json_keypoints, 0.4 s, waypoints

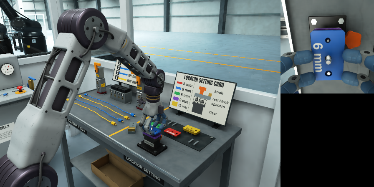R 830 49 93, 0 1 -100, 100 0 0, 39, tips 18 -26 132, 18 29 131, -18 29 131, -18 -26 131. Base. Camera 195 -536 588, 65 68 -34, 71 -70 -3
{"arm": {"points": [829.7, 48.6, 213.3, 800.2, 49.3, 93.3, 859.1, 49.4, 93.3], "thumb": [17.9, -26.1, 131.8], "index": [18.4, 28.7, 131.1], "middle": [-18.4, 28.6, 131.2], "ring": [-18.4, -25.7, 130.8]}, "base": [0.0, 0.0, 0.000]}

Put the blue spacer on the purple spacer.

{"arm": {"points": [829.6, 48.6, 201.1, 807.7, 49.3, 81.1, 851.6, 49.4, 81.1], "thumb": [17.9, -22.1, 129.7], "index": [18.4, 22.7, 129.2], "middle": [-18.4, 22.6, 129.2], "ring": [-18.4, -21.7, 128.8]}, "base": [-0.1, 0.0, 0.000]}
